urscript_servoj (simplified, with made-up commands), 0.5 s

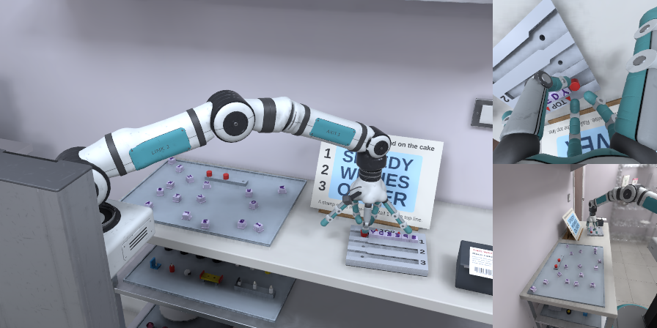R joints 50 67 46 0 66 -61, 529 -558 58, 0 0 -100, 98 19 0, 33, tips 0 -24 146, 113 -37 129, 14 20 147, -14 20 147, -113 -37 129. Torso joints 750. Base. Camera -716 -707 860, 83 34 -45, 37 -93 -2
servoj([0.8728, 1.1749, 0.8088, 0.0013, 1.1567, -1.0637])
rq_move(202)
set_thumb([0.000, -0.024, 0.146])
set_index([0.113, -0.037, 0.129])
set_middle([0.014, 0.020, 0.147])
set_ring([-0.014, 0.020, 0.147])
set_little([-0.113, -0.037, 0.129])
set_torso([0.750])
set_base([0.000, 0.000, 0.0000])

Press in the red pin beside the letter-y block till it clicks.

servoj([0.8718, 1.1765, 0.8172, 0.0013, 1.1465, -1.0630])
rq_move(235)
set_thumb([0.000, -0.015, 0.147])
set_middle([0.009, 0.012, 0.146])
set_ring([-0.008, 0.012, 0.147])
set_little([-0.112, -0.037, 0.129])
set_base([0.000, 0.000, 0.0002])
